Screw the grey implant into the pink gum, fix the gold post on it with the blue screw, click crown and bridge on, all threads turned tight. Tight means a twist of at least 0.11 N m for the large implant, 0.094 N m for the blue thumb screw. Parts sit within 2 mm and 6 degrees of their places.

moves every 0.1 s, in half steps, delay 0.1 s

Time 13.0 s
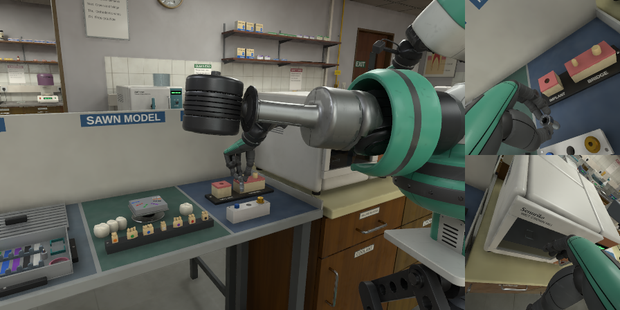C514 R613516483500600500486500599096t515488623i521606624m504606625r487607622l472604602e700489464 L505570474501600500570499428014t515466624i524437625m506436625r490457556l478458551e491511377

L472498543501460502500t501492498i499503499m500504498
L475496544501460502500
L475498544498462501500t501491497i499504498
L475500544498462501500e509546567
L473498545500460500500t501490497m500505498e513540567
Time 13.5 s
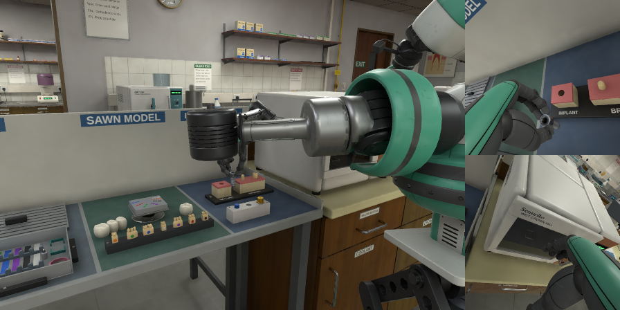C514 R613516483500600500486500599096t515488623i521606624m504606625r487607622l472604602e700489464 L499570483501600500588499453015t516466624i523436625m506436625r490457556l478458551e490522389

L473496545501460502500t501489497i499505499m500506498e517534570
L476500541501462502500
L477500538501464502500t501491497i500504499m500505498
L479500535500468500500t500493498m500504498
L483502529498474501500
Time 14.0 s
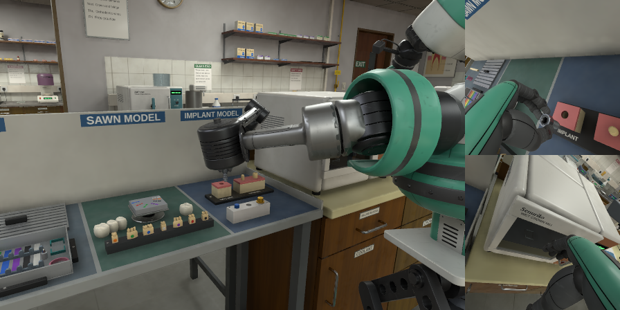C514 R613516483500600500486500599096t515488623i521606624m504606625r487607622l472604602e700489464 L493570494501600500599499484015t516466624i524436625m506436625r490457556l478458551e494531406

L487506522499478503500
L488508517501482502500
L493510512500488500500
L495510507
L499508503501500502500
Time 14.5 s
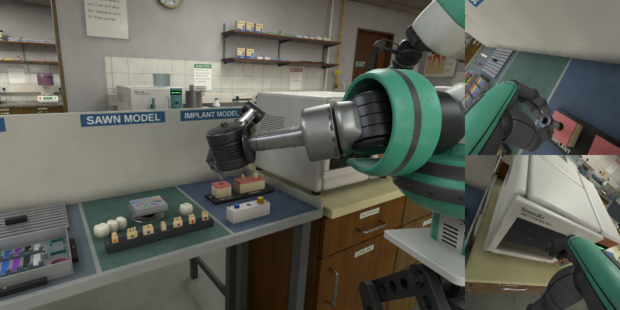C514 R613516483500600500486500599096t515488623i521606624m504606625r487607622l472604602e700489464 L490572499501600500600499500015t516467624i524436625m506436624r490457556l478458551e499534415

hold
hold
L500500500
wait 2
L501500497
L504502496
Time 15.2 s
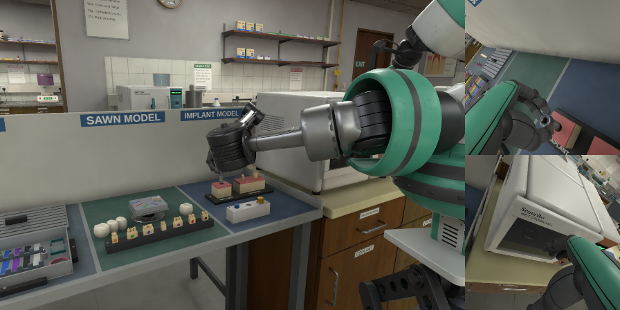C514 R613516483500600500486500599096t515488623i521606624m504606625r487607622l472604602e700489464 L489573499500600500600500500015t516467624i524436625m506436624r490457556l478458551e499534415

L503506496
L502508499t501492498i499503500
L500510500
L500510500
L500510500
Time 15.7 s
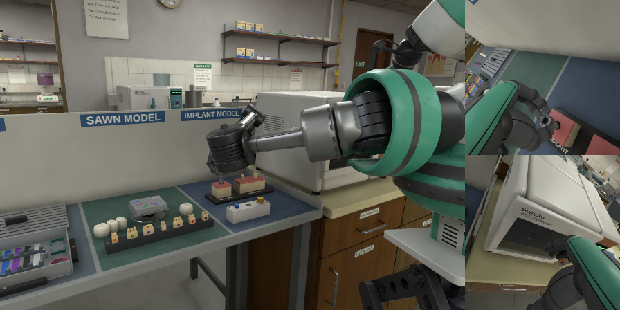C514 R613516483500600500486500599096t515488623i521606624m504606625r487607622l472604602e700489464 L490575498500600500600500500015t516466624i524436626m506436624r490457556l478458551e499535415

L500508500
L502508499
L502508499
L502510499
L500510500
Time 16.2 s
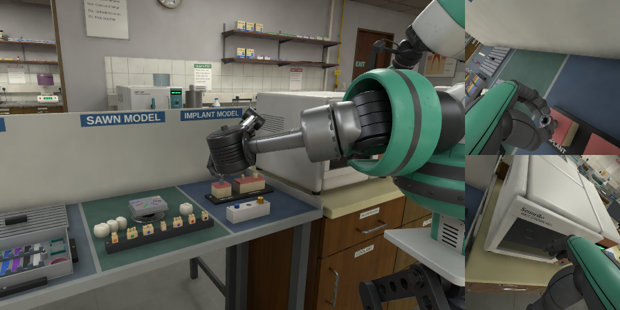C514 R613516483500600500486500599096t515488623i521606624m504606625r487607622l472604602e700489464 L490577498500600500600500500015t516466624i524436626m506436624r490457556l478458551e499536414

L499508498
L500506500
L500506500
L500506500
L500506500
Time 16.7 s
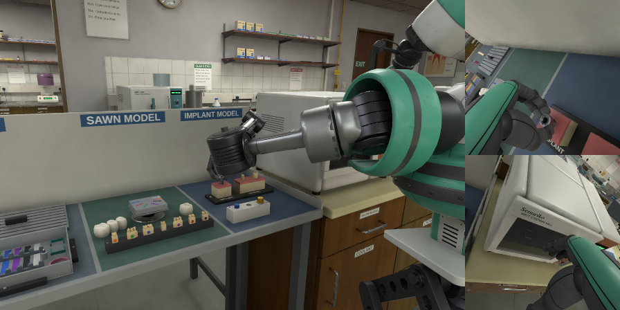C514 R613516483500600500486500599096t515488623i521606624m504606625r487607622l472604602e700489464 L490579498500600500600500500015t516467624i523436626m506436624r490457556l478458551e499536414

L500506500
L500508500
L500500500t501490497i500504499
L500498500t501489496i500504498m499504499
hold
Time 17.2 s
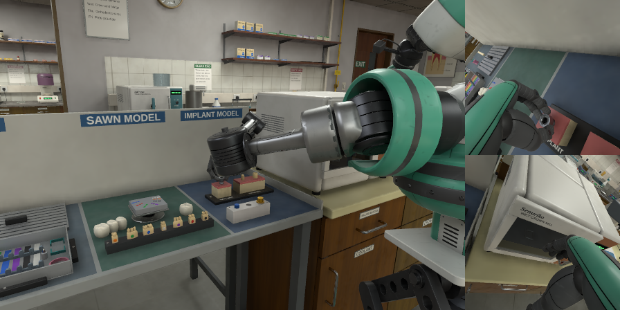C514 R613516483500600500486500599096t515488623i521606624m504606625r487607622l472604602e700489464 L490580498500600500600500500015t516467624i524436626m506437624r490457556l478458551e499536414

Lt501490497
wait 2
L500498500499508498500
L500498500499518498500t501485495i499507498m500507498
L499500498502534499500t501483494
L499500498502552499500i498508498m500508497
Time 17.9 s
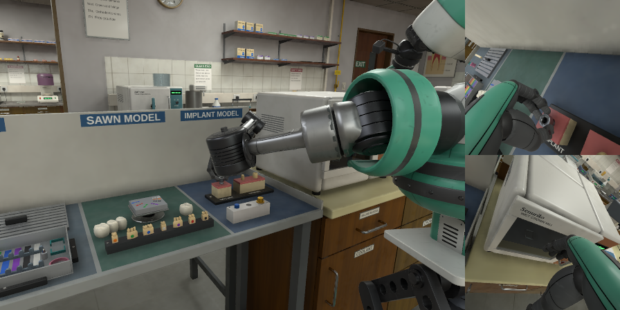C514 R613516483500600500486500599096t515488623i521606624m504606625r487607622l472604602e700489464 L490580498500600500600500494014t517466624i524436625m505437624r490457556l478458551e499536413

L498500501502574499500t501483494
L498500501500584500500t501481493i498509498m500509497
L500498500502572499500t501479492i499509497
L500498500502550499500
L499500503502538499500m501509496
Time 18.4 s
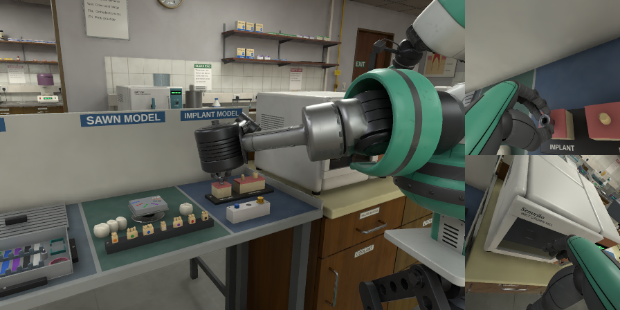C514 R613516483500600500486500599096t515488623i521606624m504606625r487607622l472604602e700489464 L490580498500600499581499441013t517466624i524437625m505438625r490457556l478458551e493530400

L499500503500534500500
L501500502500534500500
L501500502502538499500
L501500502502560499500
L501500502502584499500
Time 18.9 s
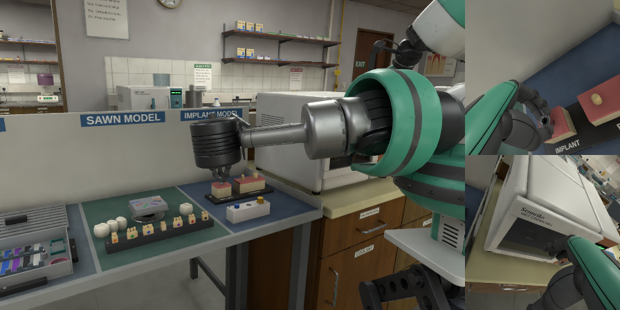C514 R613516483500600500486500599096t515488623i521606624m504606625r487607622l472604602e700489464 L490580498500600499559499419013t516466624i524438625m506437625r490457556l478458551e491527394

L501498502502594499500
L500498504502594499500
L500498504502592499500
L500498504502590499500
L503498505503580501500e509522540
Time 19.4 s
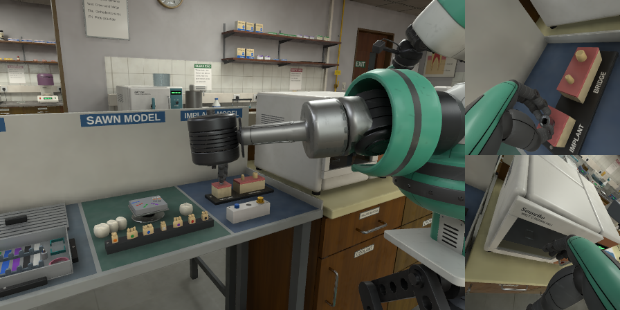C514 R613516483500600500486500599096t515488623i521606624m504606625r487607622l472604602e700489464 L489580498500600499488499401013t516467624i524438624m506438624r490457556l478458551e491525392

L503498505503568501500t501482493i498506498m499507497
L503498505500542500500t500492498i499502500m500503499
L502498504500514500500t499500500i500499500m500499500
L502498504498478501500t499500500m501497501
L503500501498448501500t499500499i501498499m500496500
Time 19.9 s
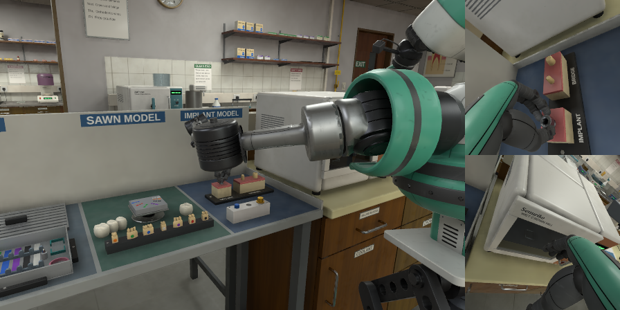C514 R613516483500600500486500599096t515488623i521606624m504606625r487607622l472604602e700489464 L489580499500600500445500417016t518469625i524438625m506439624r490457556l478458551e493529399

L502502499497426499500t499500499i500497500m500496500
L503502496497414499500t499502499i500495500m500495500
L504502498498410501500t499504500i500495501r500501502l500500503
L502500499498408501500t499505500m500497501r500502506l501502505
L500500500500404500500t499503500i500498501m500498501r500502504l501503505
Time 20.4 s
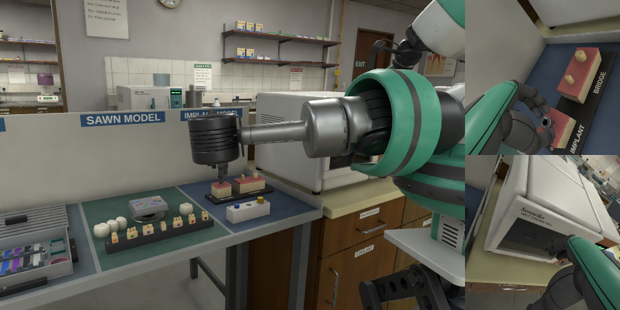C514 R613516483500600500486500599096t515488623i521606624m504606625r487607622l472604602e700489464 L490580499500600499501499400025t516473624i524433624m506433624r490457556l478458551e491524391

L500500500500398500500r500502506l501502505
L500502500498392501500r500501505l500500502
L498500501498390501500r500501505l500500502
L500500500498390501500t500497500i500504500m500503500l500500502e525542577
L500500500498392501500t500496500i500505500m500505500
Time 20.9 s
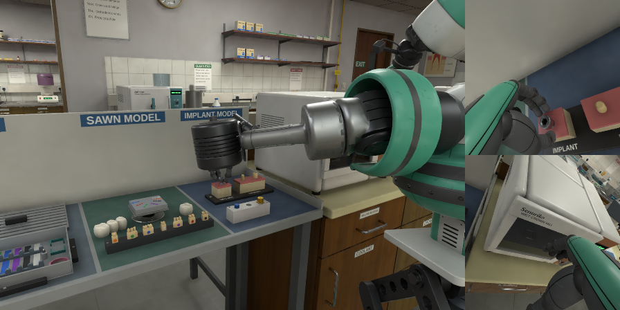C514 R613516483500600500486500599096t515488623i521606624m504606625r487607622l472604602e700489464 L489581499501600500577499437030t515476624i524431625m506431625r490460565l478460558e492530398

L500500500496398502500t500496500i500506500m500505500
L502500499496412500500t500496500i500506500m500505500
L502500499497434499500t500497500i500506500m500505500
L501500497497470499500t500497500i500506500m500505500
L501502497498506501500t500496501i500506500m500501500e496492497
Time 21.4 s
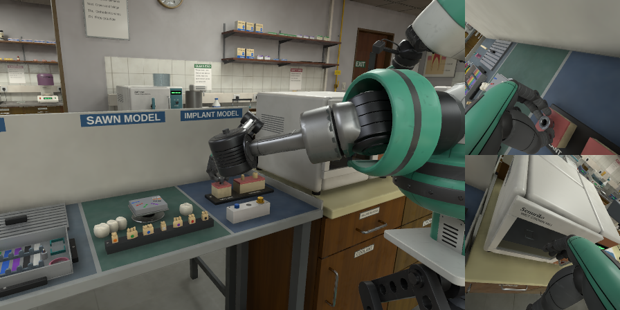C514 R613516483500600500486500599096t515488623i521606624m504606625r487607622l472604602e700489464 L489580499501600501599499510018t515471624i524439626m506437626r490460566l478461559e501538417

L501500497498536501500t500496499i499503499m500503498
L502500499500558500500t501488496i498506497m499507497r500499498l501500498
L502502499499582498500t501484494i498508496m499509496r500500497
L502500499502598499500t501483494i498509496l501499497
L501500497502608499500t501481493i498510496m500509496r500500497
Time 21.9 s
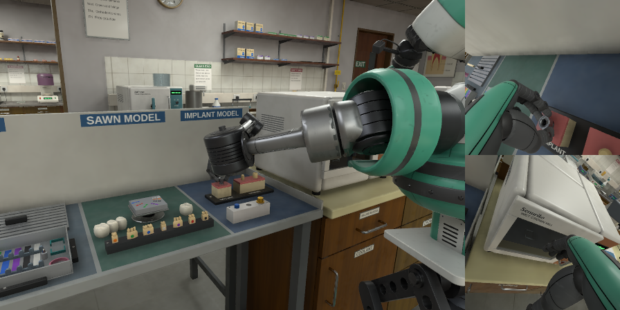C514 R613516483500600500486500599096t515488623i521606624m504606625r487607622l472604602e700489464 L489581499501600499598499478014t516469624i524441625m506439625r490460564l479461558e497535409

L501498497502610499500t501480493m500510496r500500497l501500498
L501498497502612499500i498510496l500500498
L499498498502610499500r500500497l500500498
L499498498502604499500l500500498
L498498501502596499500
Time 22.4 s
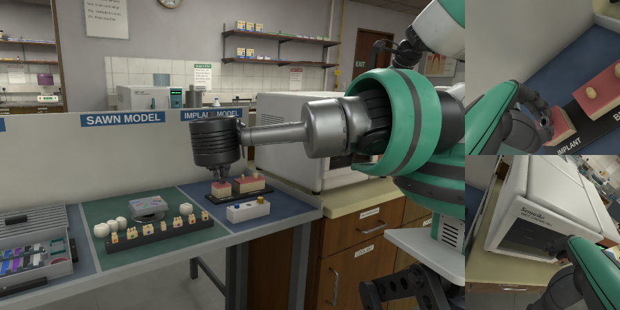C514 R613516483500600500486500599096t515488623i521606624m504606625r487607622l472604602e700489464 L490581499500600498532498405012t516468624i525442625m506439625r490460560l479460554e491525391

L498498501504594498500r500499497l500499498
L498498501504594498500
L498496501504586498500e508520538
L496496502502576499500t500482494i497509497m500509496r500499499l500500499
L499496503502550499500t500492498i499504499m500504499
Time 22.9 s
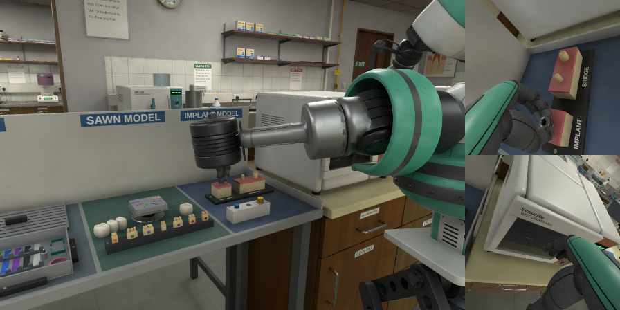C514 R613516483500600500486500599096t515488623i521606624m504606625r487607622l472604602e700489464 L490581498499600499457499410012t516469624i525442625m506440625r490459557l478459552e492529398

L499496503502518499500t499500500i500501500m500499500r500500501l500500501
L499496503500480500500t499501500i500499500l500500501
L498498501500450500500t499501500m500498500
L497498499500428500500t499501499i500498499m500497500
L500500500500416500500t499503499i500497499m500495500
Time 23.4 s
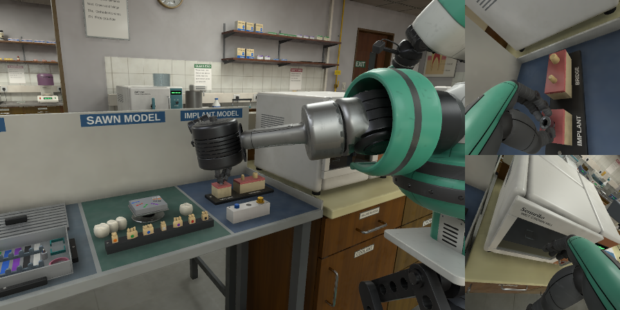C514 R613516483500600500486500599096t515488623i521606624m504606625r487607622l472604602e700489464 L489581499499600499458499409017t517472624i525440625m506439625r490459558l478459553e492528397

L502500499500410500500t499506500i500491500m500493500r500501503l500500502
L502500499499408498500i500490500r500501504
L502500499499404498500t499502501i499494501l501502504
L500500500498398501500m501499500
L501498502498394501500r500500502l500500503
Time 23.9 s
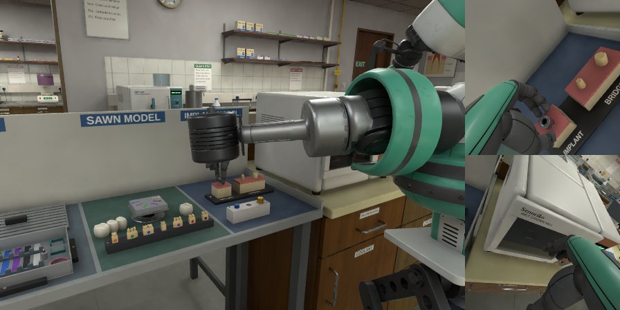C514 R613516483500600500486500599096t515488623i521606624m504606625r487607622l472604602e700489464 L490581498501600499531499405031t515477624i525430625m506431625r490460561l478459555e491524391

L499498503498390501500r500500502l500500502e516536564
L498500501498390501500t500496500i500503500m500503500r500500504l500500503
L498500501498392501500t500494500i500506500m500505500l501501502
L500500500498396501500
L502498499497410499500t500495500i500506500m500505500
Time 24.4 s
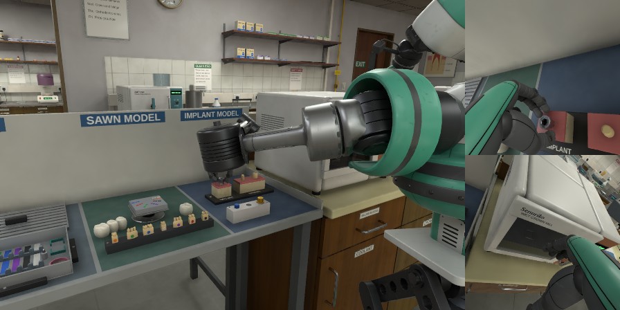C514 R613516483500600500486500599096t515488623i521606624m504606625r487607622l472604602e700489464 L489581499501600501594499467025t515473625i524433626m506433625r490460566l478461559e495533406

L502500499496428500500t500500499i500506500m500505500
L501500497496460500500t500501500i500506500m500505500
L502500499498488501500i500506500m499500500
Lt501495499i499503499m500502499
Lt501486496i498506497m500506497r500500498l500500498
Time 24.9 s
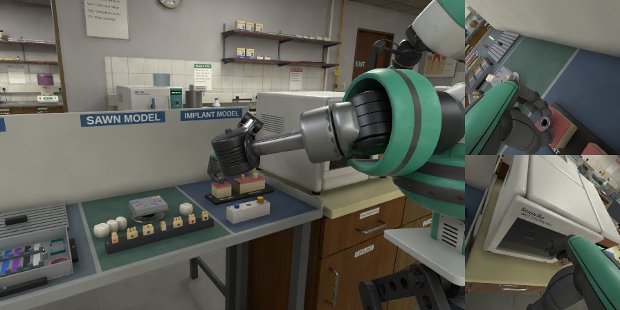C514 R613516483500600500486500599096t515488623i521606624m504606625r487607622l472604602e700489464 L489581499501600500599499516018t515472625i524440626m506438626r490460566l479461560e502538418

L502500499t502478493i498510496m500510496r500500497
Lt501485496i499509497m499508497l501500497
Lr500500497
L500500500500506500500r500500497l501499497
L500500500500514500500i498508497r500500497
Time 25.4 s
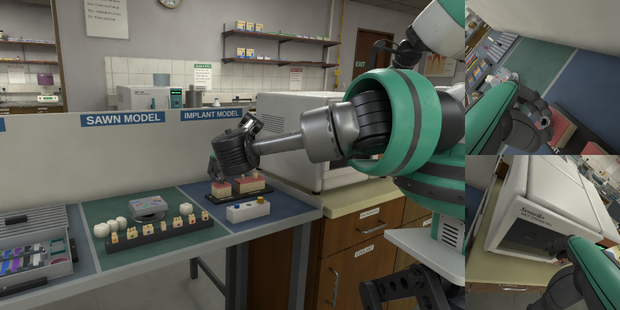C514 R613516483500600500486500599096t515488623i521606624m504606625r487607622l472604602e700489464 L489581499501600500599499515014t515469624i525441626m506439625r490460563l479461557e501538418

L502500499500528500500r500500497l500500498
L501500497500546500500r500500497l500500498
L501500497502568499500e467474443
L501500497502588499500t501484495i498509497r500499498l500499498
L502500499502600499500t501482494i498510496m500508496
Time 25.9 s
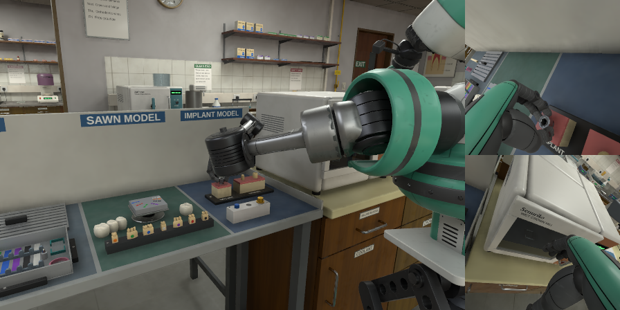C514 R613516483500600500486500599096t515488623i521606624m504606625r487607622l472604602e700489464 L489581499501600500599499485014t515469624i524441625m506439625r491460559l479460553e497535411

L502500499500606500500t501479493i498511496m500510496
L502500499502610499500r499499499l500499499
L502500499502610499500
L500498500502606499500i497511496m500510495r499499499l500499499
L500498500502598499500
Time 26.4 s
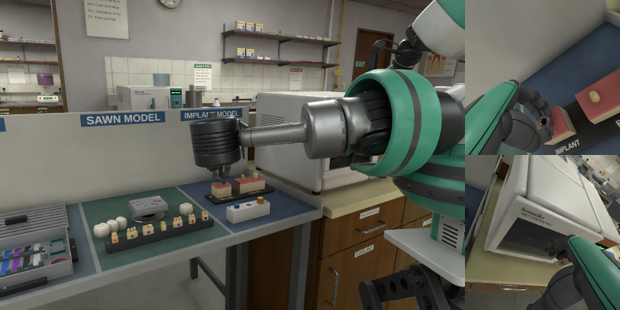C514 R613516483500600500486500599096t515488623i521606624m504606625r487607622l472604602e700489464 L490581499500600498549499413013t515468624i525441625m506439625r490459557l478459552e491526393

L498498501504594498500
L498498501504592498500t502480493r500498499
L498498501502590499500
L499498503502582499500e511522544
L501498502502566499500t500486495i499508497m500507497
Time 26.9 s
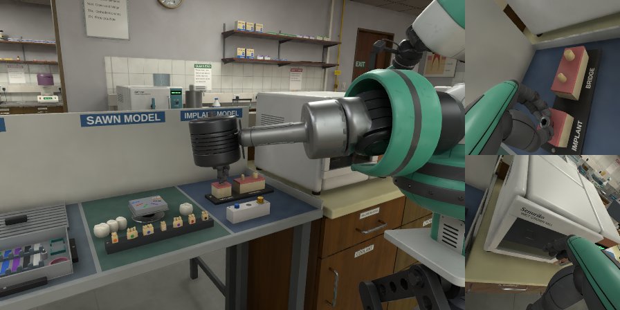C514 R613516483500600500486500599096t515488623i521606624m504606625r487607622l472604602e700489464 L490581498499600499471499404013t516468624i524441625m506440625r490457556l478458551e491527394

L501496502502536499500t500496499i500502499m500502499r500501500
L501498502500504500500t499500500i500499500m500499500
L500498500498468501500t499501500i499498500m500498500
L502498499498440501500t499501500i499498500m500497500
L501500497498422501500t500501499i500497500m500497500
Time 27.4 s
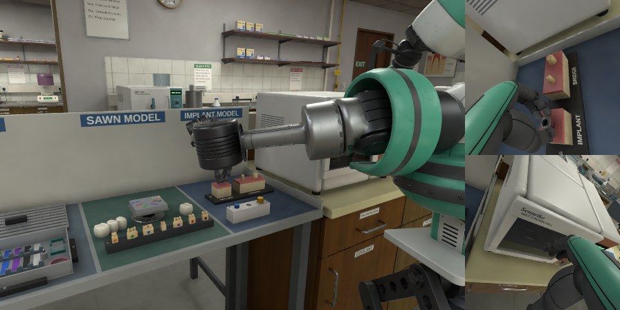C514 R613516483500600500486500599096t515488623i521606624m504606625r487607622l472604602e700489464 L489581499500600499457499410018t515472625i524439625m506438625r490458556l478458551e492527396

L502500499500414500500t500505499i500492500m500494500r500501502l500501501
L502500499500410500500t500505500i500492500m500494501r500501504l500501504
L502500499500408500500t500503500i500494500r500501503l500501503
L500500500500406500500r500501506l501501505
L501500502498400501500l500500503
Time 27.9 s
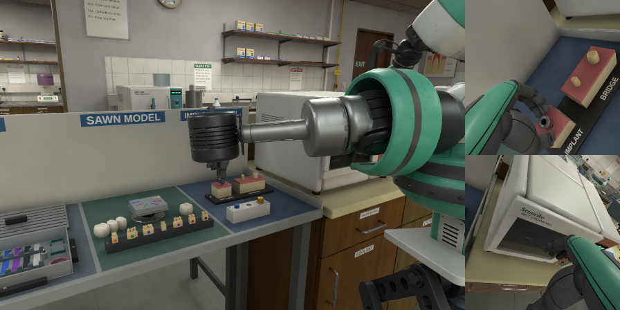C514 R613516483500600500486500599096t515488623i521606624m504606625r487607622l472604602e700489464 L490581498500600499521499402030t515476624i524431625m506432625r490459559l478459554e491524391

L498500501498394501500r500500504l500500503
L498500501498390501500r500500502l500500502
L498500501498390501500t500496501i500504500m500505500r500500503l501501503e526540579
L500500500498392501500i500505500r500500502l501501502
L500498500498400501500t500496500i500505500m500506500
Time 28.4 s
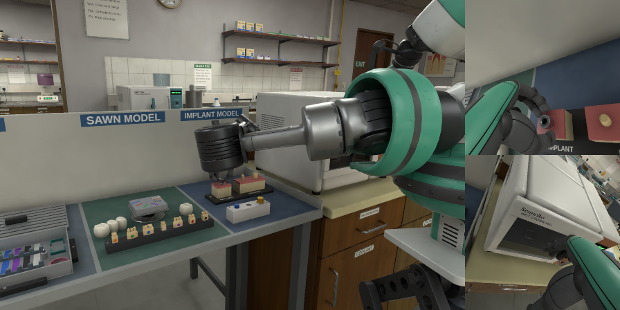C514 R613516483500600500486500599096t515488623i521606624m504606625r487607622l472604602e700489464 L490581498501600500589499455029t515475624i524431625m506432626r490460565l478460558e494532403

L502500499497414499500t500494500i500505500m500506500
L502500499497440499500i500505500m500505500
L502500499497476499500t500496500i500505500m500501500
L502500499498512501500t500501500i500505500
L501500497498542501500t500495498i500502499m500504498
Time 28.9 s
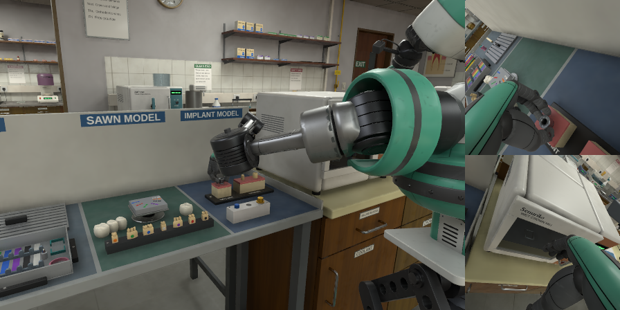C514 R613516483500600500486500599096t515488623i521606624m504606625r487607622l472604602e700489464 L490581499501600501599499514017t515470625i524438626m506438626r490460566l479461560e501537417

L501502497500564500500t501486496i499505498m500509497r500500498l500500498
L502500499499586498500t502481494i498507497m500510496r500500497e463466429
L502500499499600498500t502480494i498509497m500510496l501500497
L502500499502608499500r500500497
L502500499504610498500t501478492i498511496m500511495r500500497l501499497
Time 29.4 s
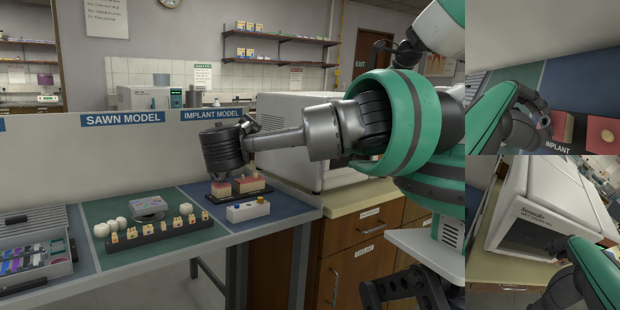C514 R613516483500600500486500599096t515488623i521606624m504606625r487607622l472604602e700489464 L490581498501600499590499457014t516468624i524439625m506439626r490460564l479461558e494532404

L502500499504610498500t501477492m499512495
L503498501502606499500t501478492r500500497l500500498
L501498502502600499500l500500498
L501498502502596499500r500499497l500500498
L501498502502594499500
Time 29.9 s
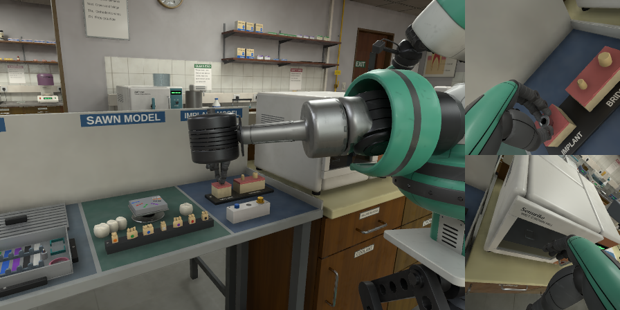C514 R613516483500600500486500599096t515488623i521606624m504606625r487607622l472604602e700489464 L490582498499600498521498402013t515467624i524439625m505439626r490460560l479460554e491524391

L501498502502592499500r500499498l500499498
L501498502504584498500
L501498502502572499500t501482494i499509497m500509496
L502496504502544499500t500493498i499503499m500503499l500500501
L502496504500512500500t499500500i500499500m500499500r500500501l500501501
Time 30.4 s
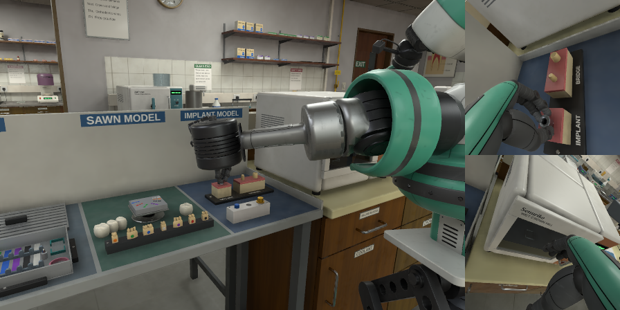C514 R613516483500600500486500599096t515488623i521606624m504606625r487607622l472604602e700489464 L489582498499600499451499413013t516468624i524439625m505440625r491459557l479459552e492529398

L503498501500474500500t499500500i500498500m500498500
L502500499498446501500t499500499i500498500m500497500
L501500497498424501500t499500499i500497500m500496500
L502500499497414499500t500503499i500495500m500494500r500500501l501500501
L502500499499410498500t501506500i500494500m501493500r500500502l501501504
